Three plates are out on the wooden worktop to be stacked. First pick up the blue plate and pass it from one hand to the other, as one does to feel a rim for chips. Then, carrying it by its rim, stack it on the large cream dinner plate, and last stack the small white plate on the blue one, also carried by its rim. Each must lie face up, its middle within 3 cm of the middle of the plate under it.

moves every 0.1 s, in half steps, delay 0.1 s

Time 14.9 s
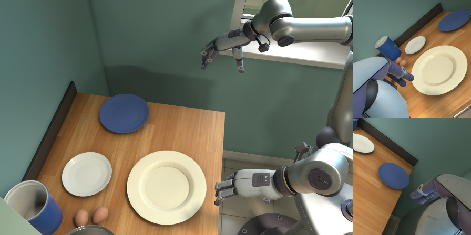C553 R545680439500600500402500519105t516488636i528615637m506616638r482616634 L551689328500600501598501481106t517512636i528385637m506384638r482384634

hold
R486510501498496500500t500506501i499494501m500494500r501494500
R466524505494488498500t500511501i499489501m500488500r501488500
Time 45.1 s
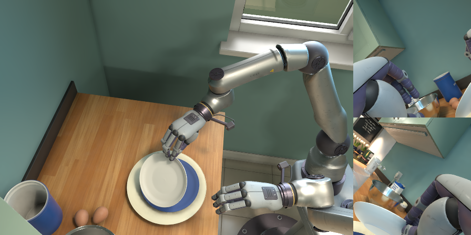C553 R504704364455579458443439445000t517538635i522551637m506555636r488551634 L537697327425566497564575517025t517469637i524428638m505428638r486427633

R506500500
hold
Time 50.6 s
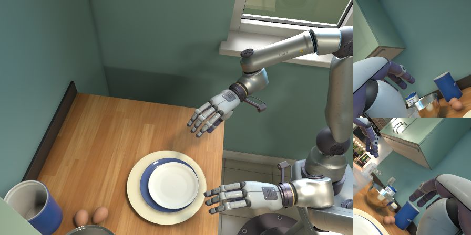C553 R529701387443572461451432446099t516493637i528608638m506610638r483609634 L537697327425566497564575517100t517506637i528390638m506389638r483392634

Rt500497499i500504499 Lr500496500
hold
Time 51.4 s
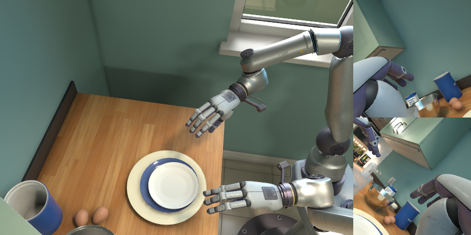C553 R529701387443572461451432446105t517488636i528615637m506616638r482616634 L537697327425566497564575517106t516513635i528385637m505385638r482384634

hold
hold
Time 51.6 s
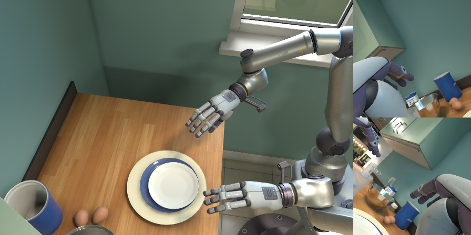C553 R529701387443572461451432446105t517488636i528615637m505616638r482616634 L537697327425566497564575517106t516513636i528385637m505385638r482384634

done
